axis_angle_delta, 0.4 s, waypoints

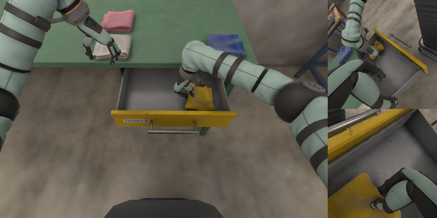R 577 -98 725, 0 -50 -86, 0 86 -50, 6, tips 12 22 105, 18 40 105, 4 42 106. L 573 186 923, 0 26 -97, 0 97 26, 45, tips 13 -11 104, 18 -69 106, 3 -69 105. Base. Head 0 45. Camera 198 1 1253, 52 0 -86, 0 -100 0

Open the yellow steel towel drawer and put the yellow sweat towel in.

right position: 0.0 0.0 0.0; rotation: -0.29 0.67 0.68 0.1; gripper: 0.9; thumb: 0.1 -0.2 -0.1; index: 0.0 1.9 0.1; middle: -0.1 1.6 0.0
left position: 0.0 0.0 0.0; gripper: 4.5; thumb: 0.0 0.0 0.0; index: 0.0 0.0 0.0; middle: 0.0 0.1 0.0
head: 0.0 0.2
